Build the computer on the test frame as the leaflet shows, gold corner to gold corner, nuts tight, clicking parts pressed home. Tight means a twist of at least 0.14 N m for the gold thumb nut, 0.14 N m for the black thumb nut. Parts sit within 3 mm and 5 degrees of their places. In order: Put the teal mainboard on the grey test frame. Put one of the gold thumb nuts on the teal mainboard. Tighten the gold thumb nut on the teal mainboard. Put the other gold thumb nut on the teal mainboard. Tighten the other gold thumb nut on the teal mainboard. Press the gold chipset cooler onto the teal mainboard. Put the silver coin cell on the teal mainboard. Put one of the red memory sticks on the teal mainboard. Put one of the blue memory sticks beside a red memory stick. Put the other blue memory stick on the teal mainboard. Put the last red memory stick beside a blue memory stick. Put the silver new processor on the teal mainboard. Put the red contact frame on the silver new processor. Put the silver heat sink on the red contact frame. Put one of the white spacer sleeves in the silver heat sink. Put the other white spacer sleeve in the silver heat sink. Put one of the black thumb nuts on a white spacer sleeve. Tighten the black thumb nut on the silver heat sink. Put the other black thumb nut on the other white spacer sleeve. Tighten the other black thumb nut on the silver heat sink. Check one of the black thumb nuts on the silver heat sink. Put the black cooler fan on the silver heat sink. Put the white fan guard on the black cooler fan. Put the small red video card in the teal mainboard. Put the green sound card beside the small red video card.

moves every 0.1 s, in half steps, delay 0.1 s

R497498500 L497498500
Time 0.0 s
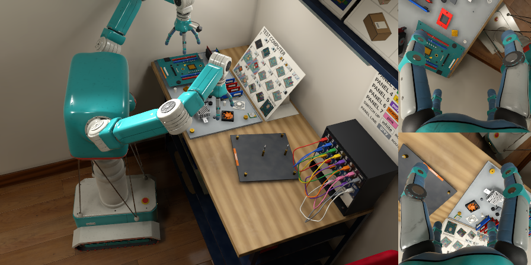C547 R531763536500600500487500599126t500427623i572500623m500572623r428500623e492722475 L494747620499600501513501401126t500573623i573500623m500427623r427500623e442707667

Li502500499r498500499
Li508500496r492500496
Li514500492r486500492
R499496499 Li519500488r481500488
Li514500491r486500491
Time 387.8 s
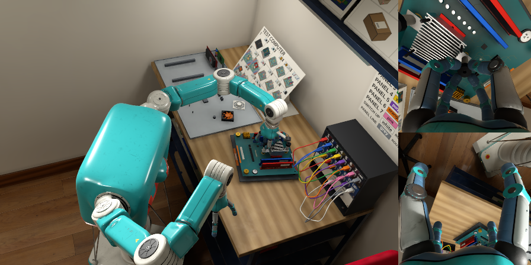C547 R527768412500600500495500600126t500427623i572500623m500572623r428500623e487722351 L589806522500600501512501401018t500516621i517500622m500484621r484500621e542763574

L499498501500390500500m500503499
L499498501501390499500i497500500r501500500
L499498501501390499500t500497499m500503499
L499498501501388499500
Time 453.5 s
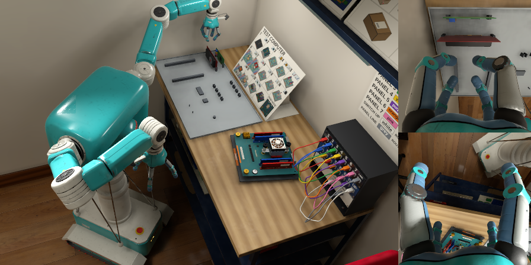C547 R477768452500600500518500598126t500427623i572500623m500572623r428500623e425723402 L530788690500600501591501459037t500525623i525500623m500475623r475500623e466740658

L508572497
L503550500
L500524500
hold
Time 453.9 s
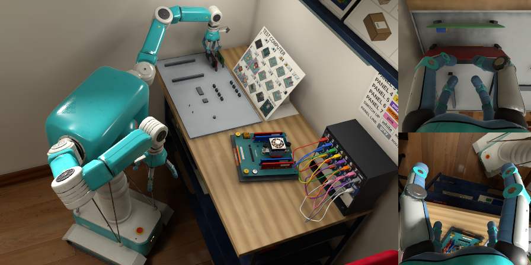C547 R477768452500600500518500598126t500427623i572500623m500572623r428500623e425723402 L533804689499600500591501458037t500525623i525500623m500475623r475500623e468741658

hold
hold
L501514501499500499500
L504530501
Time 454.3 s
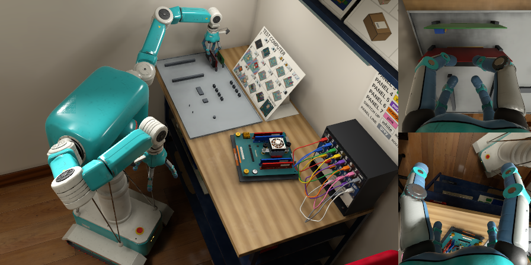C547 R477768452500600500518500598126t500427623i572500623m500572623r428500623e425723402 L533805689500600500591501458037t500525623i525500623m500475623r475500623e468741658

L501532501
L500524500
L500512500
hold
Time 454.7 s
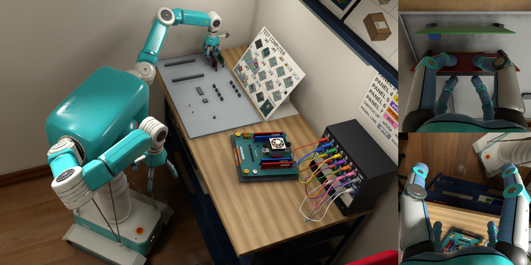C547 R477768452500600500518500598126t500427623i572500623m500572623r428500623e425723402 L533812689500600500591500458037t500525623i525500623m500475623r475500623e470742658

hold
Lt500496500i496500500m500503500r503500500
Lt500488500i489500500m500511500r511500500
Lt500488500i489500500m500511500r511500500
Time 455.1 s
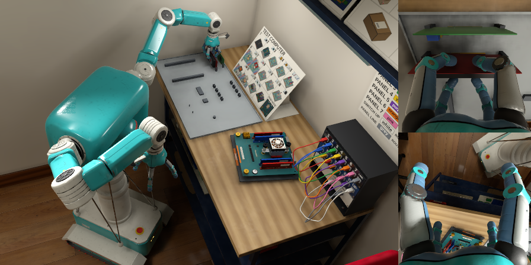C547 R477768452500600500518500598126t500427623i572500623m500572623r428500623e425723402 L533813689500600500591500458036t500524623i525500623m500475623r475500623e470742658

Li489500500m500511500r511500500
Lt500497497i495500497m500506496r506500496
Lt500490493i486500491m500515490r515500490
Lt500484489i478500484m500523484r523500484
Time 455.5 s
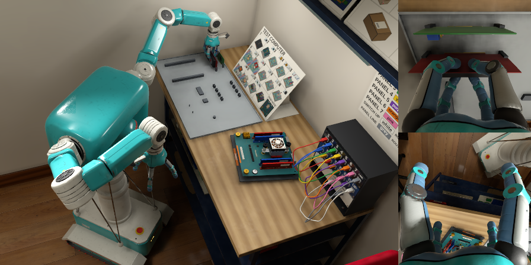C547 R477768452500600500518500598126t500427623i572500623m500572623r428500623e425723402 L533812689500600500591500458022t500517624i517500624m500481624r482500624e470742658

Li479500486
Lm500521487r521500487
Lt500486492i480500488
hold
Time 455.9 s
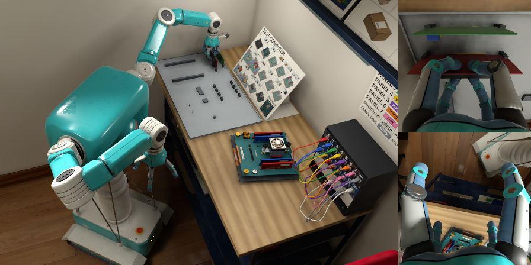C547 R477768452500600500518500598126t500427623i572500623m500572623r428500623e425723402 L533813689500600500591500458020t500516622i516500622m500483622r483500622e470742658

hold
L497472500e490504504
L499448499
L500436497
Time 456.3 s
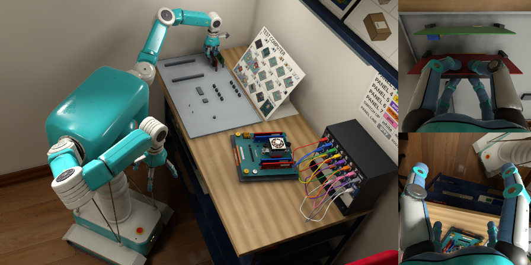C547 R477768452500600500518500598126t500427623i572500623m500572623r428500623e425723402 L533811689500600500591500458020t500516622i516500622m500483622r483500622e469743659

L501434490
L508442460500502500500
L515456428500504500500
L522474404500504500500
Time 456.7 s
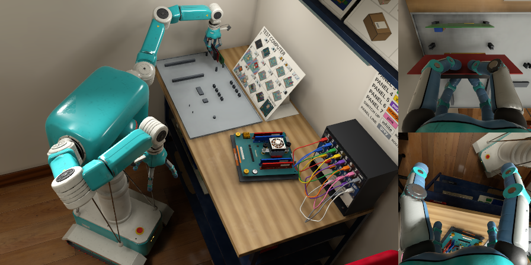C547 R477768452500600500518500598126t500427623i572500623m500572623r428500623e425723402 L534797685500600500591500458020t500516622i516500622m500483622r483500622e467741659

L526488391499504501500
L528494387497504500500
L526496385499506499500
L526496385500506500500
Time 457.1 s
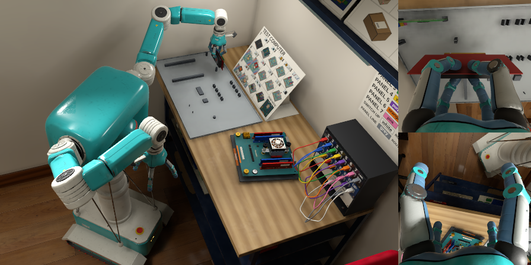C547 R477768452500600500518500598126t500427623i572500623m500572623r428500623e425723402 L540794662500600500589500455020t500516622i516500622m500483622r483500622e468740658

L525494387500504500500
L526494385499504501500
L526494388497506500500
L526494388499506499500
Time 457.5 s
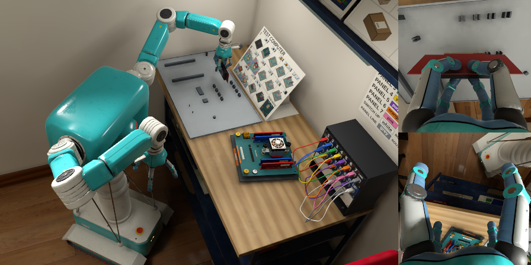C547 R477768452500600500518500598126t500427623i572500623m500572623r428500623e425723402 L546794637500600500587500451020t500516622i516500622m500483622r483500622e476741656

L526494385500504500500
L526494385500504500500
L525494387499506501500e573516460
L525494387497506500500e575510450
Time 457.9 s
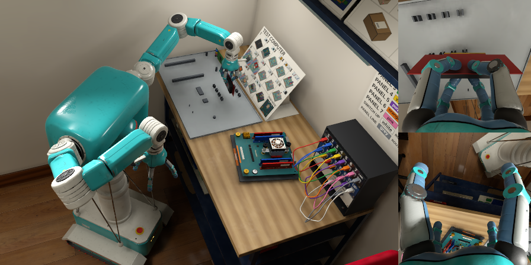C547 R477768452500600500518500598126t500427623i572500623m500572623r428500623e425723402 L552793612500600501585500448020t500516622i516500622m500483622r483500622e492745650

L526494388499504499500e575510442
L525494387500504500500e572508433
L525494387500506500500e569512427
L525494387e565510420
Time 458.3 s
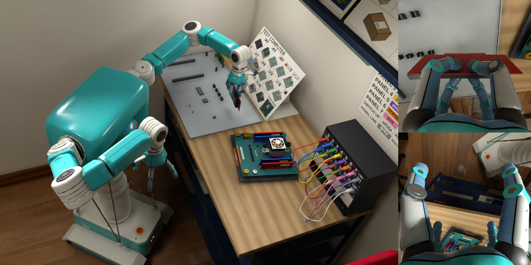C547 R477768452500600500518500598126t500427623i572500623m500572623r428500623e425723402 L558793587500600500583500445020t500516622i516500622m500483622r483500622e508747638

L523494388500504500500m499522487
L525494387499506499500m499522487
L525494387499506499500m499522487
L523494388500506500500m499522487
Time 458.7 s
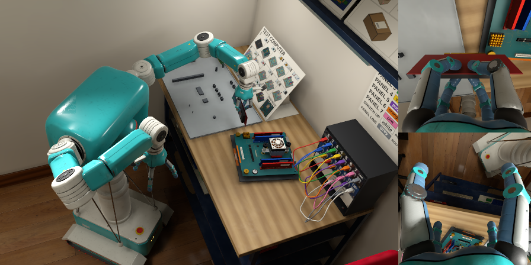C547 R477768452500600500518500598126t500427623i572500623m500572623r428500623e425723402 L565792561500600500581500441019t500516622i516500622m500483622r483500622e522749618

L523492388m499522487
L525494387499504499500m499522487
L523498391499506499500m499522487
L519514409m499522487
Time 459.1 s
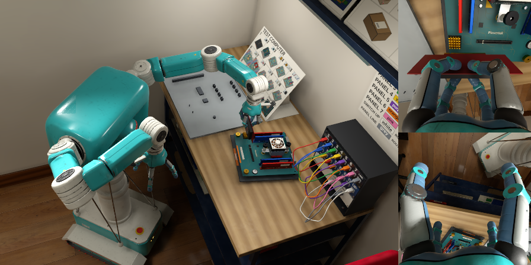C547 R477768452500600500518500598126t500427623i572500623m500572623r428500623e425723402 L571791536500600500579500438019t500516622i516500622m500483622r483500622e529750593

L515532431501504499500m499522487
L510542462m498522487
L501540487m498522487
L499524501m498522487
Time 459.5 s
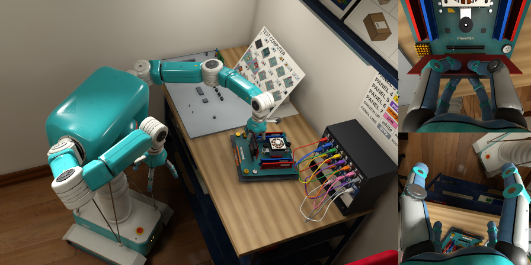C547 R477768452500600500518500598126t500427623i572500623m500572623r428500623e425723402 L575798520500600501577501436019t500516622i516500622m500483622r483500622e529754575

Lm498522487
Lm498522487
Lm498522487
Lm498522487
Lm498522487
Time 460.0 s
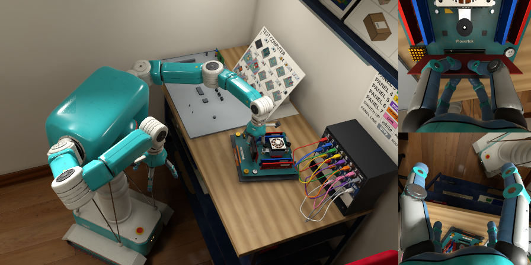C547 R477768452500600500518500598126t500427623i572500623m500572623r428500623e425723402 L575802520500600500577500436019t500516622i516500622m500483622r483500622e529756576

L497494500m498522487
Lm498522487
Lm498522487
Lm498522487
Lm498522487
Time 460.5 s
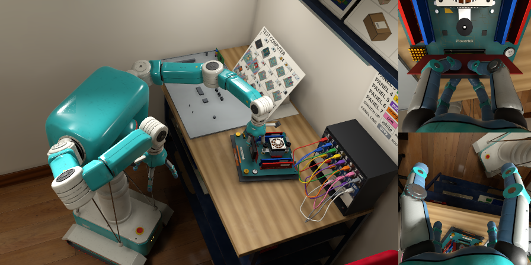C547 R477768452500600500518500598126t500427623i572500623m500572623r428500623e425723402 L575801520500600500577500436019t500516622i516500622m500483622r483500622e529755576

Lm498522487
L497500500m498522487
L496508501m498522487
L496514501m498522487
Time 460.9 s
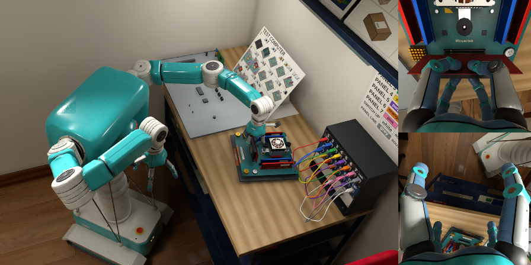C547 R477768452500600500518500598126t500427623i572500623m500572623r428500623e425723402 L575802520500600500577500436019t500516622i516500622m500483622r483500622e529756576

L497514503m498522487
L499508501m498522487r522500487
Lm498522487
Lm498522487
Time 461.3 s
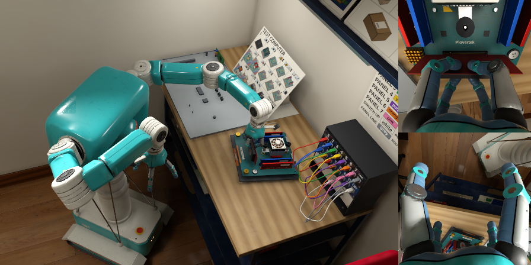C547 R477768452500600500518500598126t500427623i572500623m500572623r428500623e425723402 L574805520500600500577500436020t500516622i516500622m500483622r483500622e530757577

L497496500i481500489m498522487
Lm498522487
L499500501m498522487
L499506501m498522487
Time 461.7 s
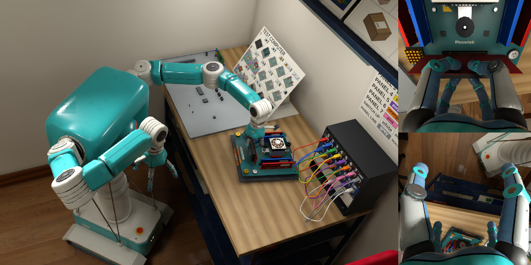C547 R477768452500600500518500598126t500427623i572500623m500572623r428500623e425723402 L574805520500600501577500436019t500516622i516500622m500483622r483500622e530757577

L499514501m498522487
L499520501m498522486
L499522501m497522487
L499522501m497521487
